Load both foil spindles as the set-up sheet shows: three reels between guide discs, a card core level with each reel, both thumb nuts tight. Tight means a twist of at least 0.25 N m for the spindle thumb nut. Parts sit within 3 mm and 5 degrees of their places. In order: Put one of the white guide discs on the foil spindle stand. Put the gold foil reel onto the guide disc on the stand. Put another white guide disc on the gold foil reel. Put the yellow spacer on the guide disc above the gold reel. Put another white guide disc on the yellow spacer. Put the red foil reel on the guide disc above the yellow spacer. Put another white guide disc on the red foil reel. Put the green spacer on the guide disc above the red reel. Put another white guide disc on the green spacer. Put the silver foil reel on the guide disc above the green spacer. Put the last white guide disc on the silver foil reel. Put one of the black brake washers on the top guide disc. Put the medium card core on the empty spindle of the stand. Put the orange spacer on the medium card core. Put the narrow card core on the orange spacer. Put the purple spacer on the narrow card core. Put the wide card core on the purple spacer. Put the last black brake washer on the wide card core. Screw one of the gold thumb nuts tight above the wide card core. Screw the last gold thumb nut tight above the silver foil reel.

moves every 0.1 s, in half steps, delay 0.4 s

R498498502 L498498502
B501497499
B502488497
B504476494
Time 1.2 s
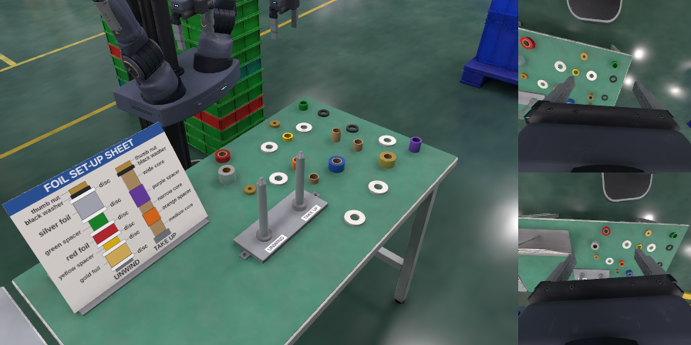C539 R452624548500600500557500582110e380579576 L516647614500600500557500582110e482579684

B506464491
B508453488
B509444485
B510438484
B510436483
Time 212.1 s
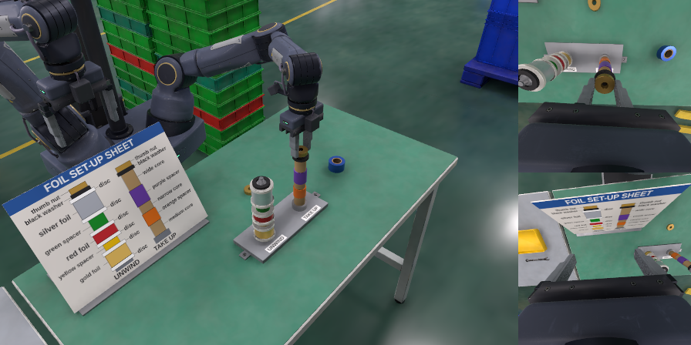C539 R409624439500600500568500573110e342579476 L521672480499600500579500562035e505629555

L500502502500500500512
hold
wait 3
L498500502
L496498502500492500500
L498498502500452498500
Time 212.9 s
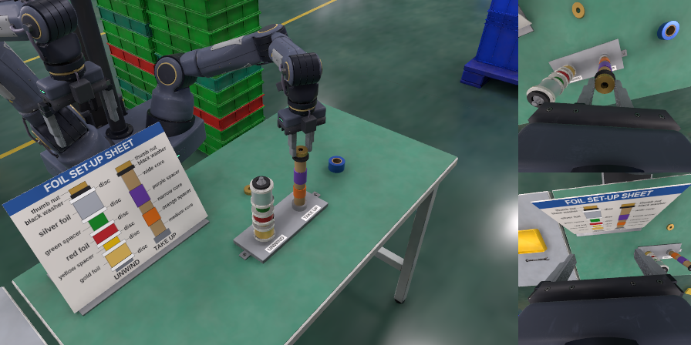C539 R409624439500600500568500573110e342579476 L521672480499600500590500543035e505630555

L498496502500408498500
L498496502500386500500
L498496502498382500500e498492500
L498496502498384500500
L498496502500384500500
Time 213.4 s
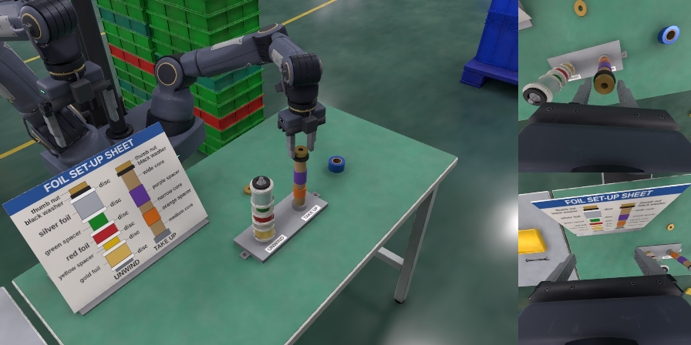C539 R409624439500600500568500573110e341579476 L521673480500600500583500555047e505629555

L498496502500382500500
L498498500500380500500
L498498502500382500500
L498498502500382500500
L498498502500382500500
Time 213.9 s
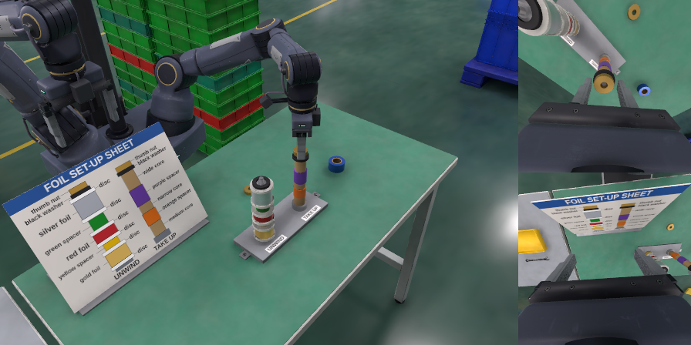C539 R409624439500600500568500573110e342579476 L521672480500600500494500600047e504626556

L498500500500382500500e496492498
L498498500500382500500
L500498502500382498500
L500498502500382498500
L498498502500382500500
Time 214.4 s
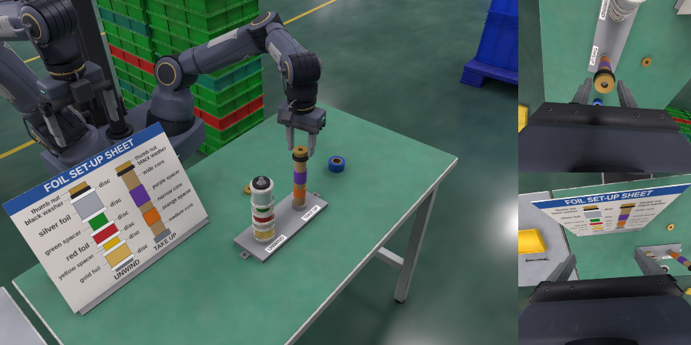C539 R409624439500600500568500573110e342579476 L521672480500600500409500542047e502621556

L498498502500380500500
L498498500500380500500
L498498500500382500500
L498498502500382498500
L498498502500382498500e492490497
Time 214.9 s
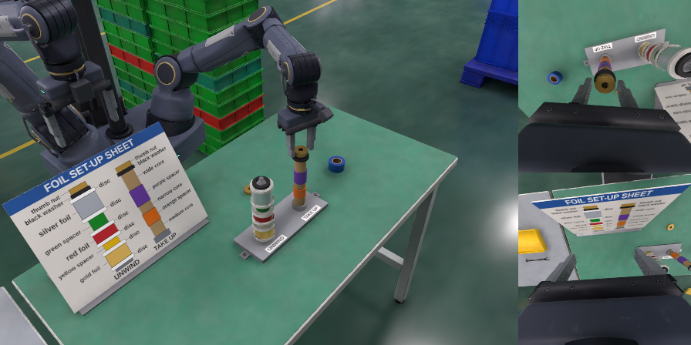C539 R409624439500600500568500573110e341579476 L521672480500600500419500441047e500618555

L498500502500384500500
L500498502500382500500
L498496500500384500500
L496498500500382500500
L498500502500380500500
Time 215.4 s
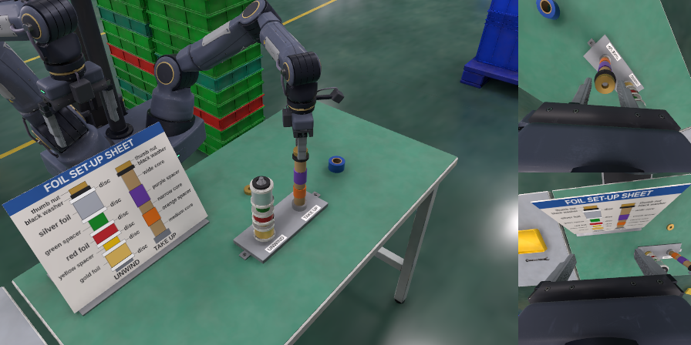C539 R409624439500600500568500573110e341579476 L521672480500600501514500401047e497613555

L498498502500382500500
L498498502500388500482
L498498502500428500500
hold
hold
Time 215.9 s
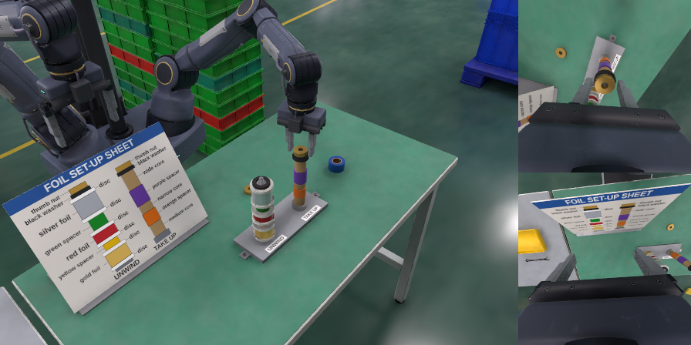C539 R409624439500600500568500573110e342579476 L521672480500600500593500464047e493609553

L500498502500508500500
L500498502500548500500
L500500502500592500500
L498500502500614500490
L498500502500616500500
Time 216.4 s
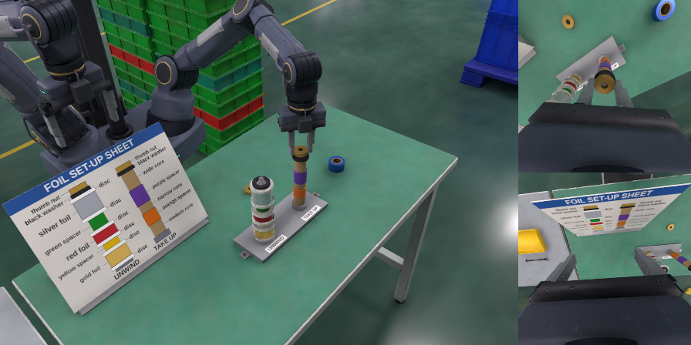C539 R409624439500600500568500573110e342579476 L521672480499600500599500517036e491607553

L498500502500618500500
L498500502500620500500e519524506
L498500502500620500500
L498500502500620500500
L498500502500618500500
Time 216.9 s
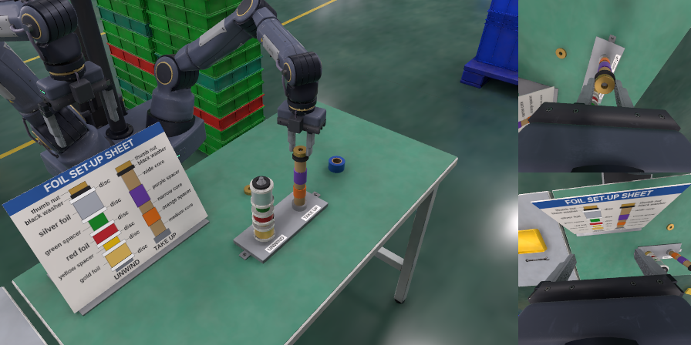C539 R409624439500600500568500573110e342579476 L521672480500600501583500445036e494610553

L498500502500618502500
L498500504500618502500
L498500504500618500500
L498500504500618500500
L498500504500616500500
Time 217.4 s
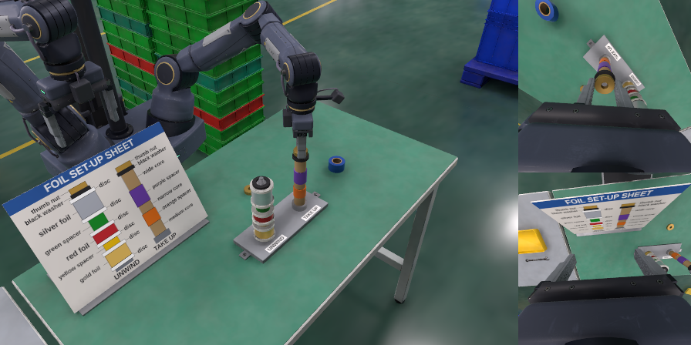C539 R409624439500600500568500573110e341579476 L521672480501600500490500401036e497614555

L498498504500620500500
L498498504500618500500
L498500504500618500500
L498500504500618500500e512524499
L500500504502620500500
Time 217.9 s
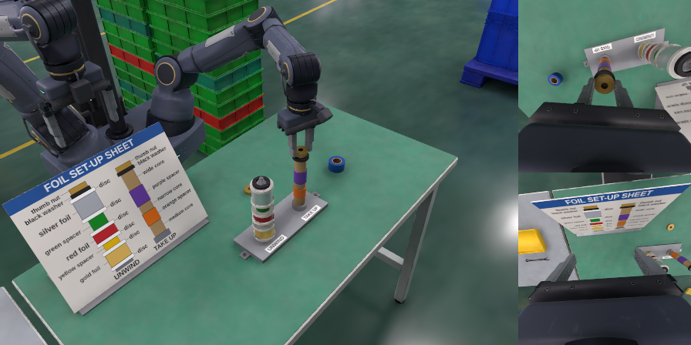C539 R409624439500600500568500573110e341579476 L521672480501600500408500461036e500618556

L500500504502620500500
L500500504500620500500
L500500504500618500500
L500500504500616500500
L500500504500618500500
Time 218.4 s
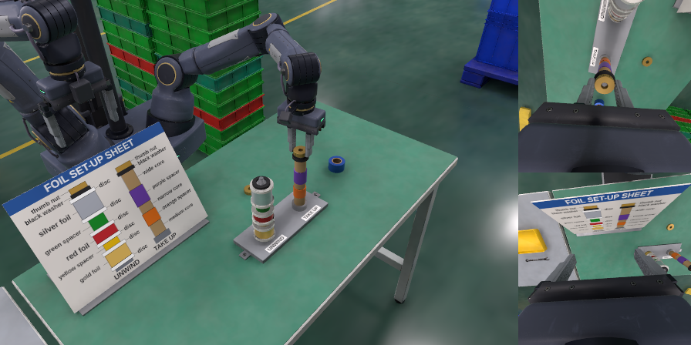C539 R409624439500600500568500573110e341579476 L521672480500600500422500563036e502623556

L500500504500618500500
L500500504500620500511
L500500502500618500500e506520495
L500500502500608500500
L500500502500570500500
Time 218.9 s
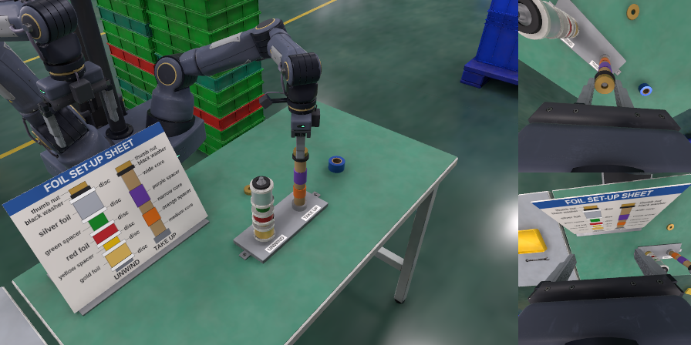C539 R409624439500600500568500573110e341579476 L520672480500600500518500598036e504627556

L500498502500526500500
hold
hold
hold
hold
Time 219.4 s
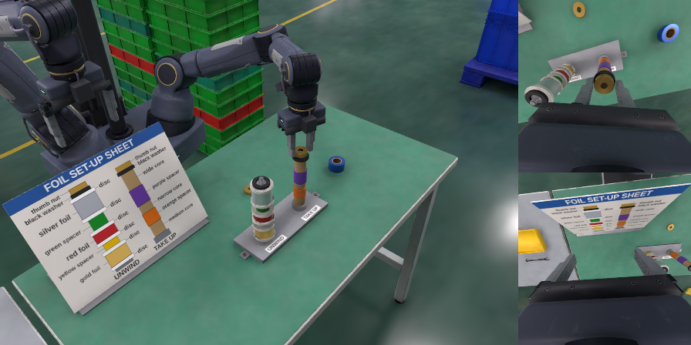C539 R409624439500600500568500573110e342579476 L521673480499600500590500543047e505630555

hold
hold
L498500500
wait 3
L498498502500454498500
L498498502500406498500
L496498502500382500500
L498498500498382500500
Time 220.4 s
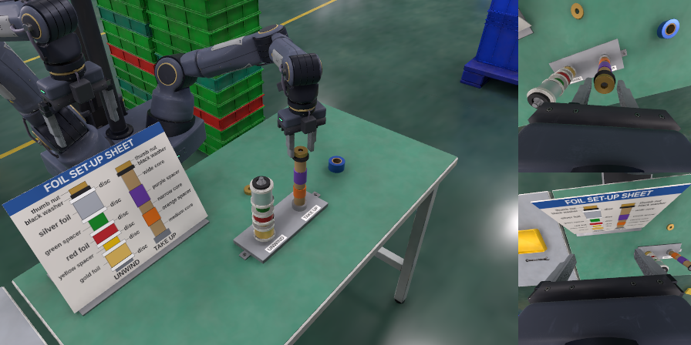C539 R409624439500600500568500573110e342579476 L521673480499600500591500541047e505630555

L498498500500380500500e496492500
L498498502500380500500
L498498502500380500500
L498498502500380500500
L498498500500384500500
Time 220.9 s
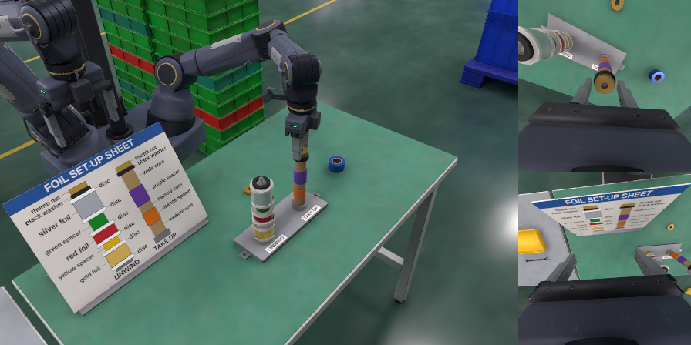C539 R409624439500600500568500573110e342579476 L521673480500600500528500596047e504627556

L500498502498382500500
L500498502498380498500
L498500502500384500500e496492498
L498498500500382500500
L498498500500382500500
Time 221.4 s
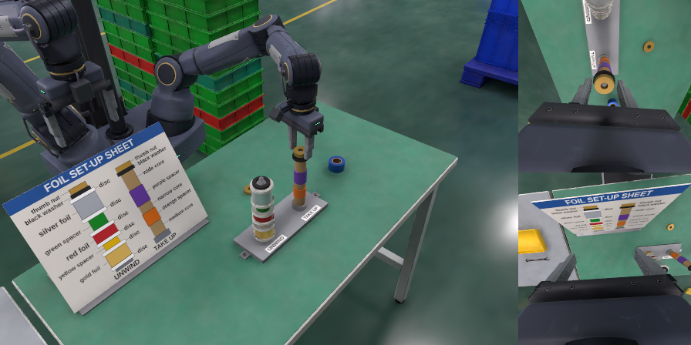C539 R409624439500600500568500573110e342579476 L521673480500600500428500570047e503624556

L498498502500380500500
L498498502500382500500
L498498502500382500500
L498498500500382500500
L498498502500382500500
